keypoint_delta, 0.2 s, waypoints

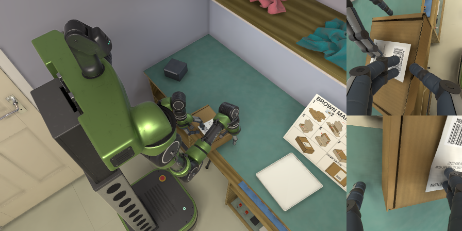R 145 1305 768, -23 93 30, -64 -37 67, 126, tips 0 -75 145, 12 73 147, -12 72 147. L 6 1261 774, 62 78 0, -67 53 -52, 16, tips 0 17 145, 12 -16 146, -12 -16 146. Base. Camera 2121, -9 82 57, 99 11 0

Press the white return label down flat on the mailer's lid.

R495485499501495500510508492t500501500i500487504m500489504 L463524462530475555517467543t500499500i500500500m500500500 B500500500
